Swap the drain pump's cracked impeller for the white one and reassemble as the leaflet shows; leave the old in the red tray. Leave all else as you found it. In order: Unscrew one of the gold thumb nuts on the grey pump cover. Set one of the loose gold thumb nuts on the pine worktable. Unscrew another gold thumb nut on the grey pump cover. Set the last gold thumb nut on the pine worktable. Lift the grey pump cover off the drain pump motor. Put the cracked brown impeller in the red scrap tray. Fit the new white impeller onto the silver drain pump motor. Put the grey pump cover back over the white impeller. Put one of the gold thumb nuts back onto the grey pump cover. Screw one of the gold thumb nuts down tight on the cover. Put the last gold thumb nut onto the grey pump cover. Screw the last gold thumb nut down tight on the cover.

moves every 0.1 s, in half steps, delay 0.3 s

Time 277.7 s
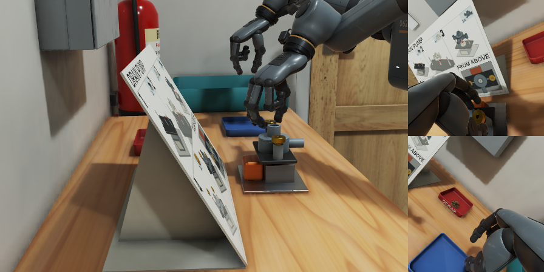C516 R527542572500600500402500481013t517526624i525567625m506544575r487540566e589497658 L532558489500600501578499562035t516479623i526427624m506428625r487460567e611478440

L507512498499380494500t500490500i499510500e445504577
L504508498500404497500i500504500m500504500e465490572
L502500501500450500500t500497500i500505500m500505500e485486544
L502498504t501502500i500501500m500501500
L502498504501498498500t501496499i500504499m500503499r500500499
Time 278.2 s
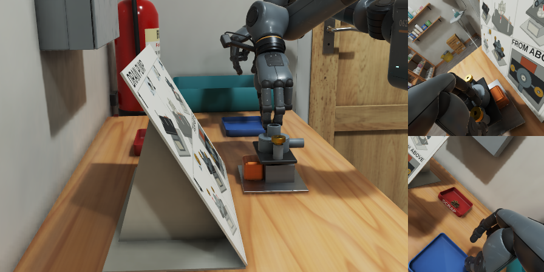C516 R527542572500600500402500481013t517526624i525567625m506544575r487540566e589497658 L532559488500600500479500598027t516475623i525432625m506432625r487460567e593478460

Lt501488497i499507498m500506497r500500497
R499500502 Lt502483495i499510497m500509496
L497498503500524500500t501487496i499508497m500507497r500500497
L497498503500570503500t501490497i499509498m500506498r500500497
L497498503500604503500t501488497i499510498m500508498r500500497e542472454
